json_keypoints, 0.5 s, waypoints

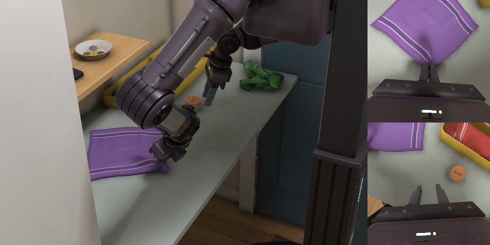R 348 -150 101, 27 11 -96, 56 -83 6, 36. L 363 116 31, 47 -15 -87, -30 -95 0, 4. Base. Camera -323 1167 995, 42 -72 -55, -88 -48 -3
{"right": {"points": [316.2, -163.1, 216.1, 332.4, -127.1, 99.3, 363.9, -173.8, 102.9]}, "left": {"points": [305.6, 133.6, 135.0, 359.0, 104.5, 30.9, 366.1, 127.2, 30.9]}, "base": [0.0, 0.0, 0.000]}

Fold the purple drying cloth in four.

{"right": {"points": [296.3, -152.3, 207.7, 321.9, -110.0, 94.8, 347.7, -160.1, 95.9]}, "left": {"points": [245.9, 172.1, 134.6, 294.1, 135.0, 30.4, 304.8, 157.2, 30.4]}, "base": [0.2, -0.1, -0.001]}
